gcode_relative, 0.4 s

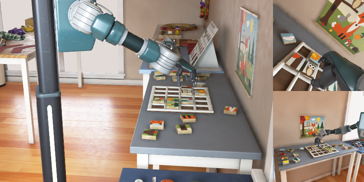R 579 68 62, 0 0 -100, 93 -37 0, 41, tips 15 9 124, 15 85 126, 6 44 74, -10 40 66, -21 39 59. Base. Camera -128 -1526 589, 26 92 -31, 96 -27 0

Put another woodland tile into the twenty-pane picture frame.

G91 G1 X-0.4 Y-0.5 Z0.2 A0.0 B0.0 C0.0 S41.3
M100 (base) 0.8 2.7 0.0
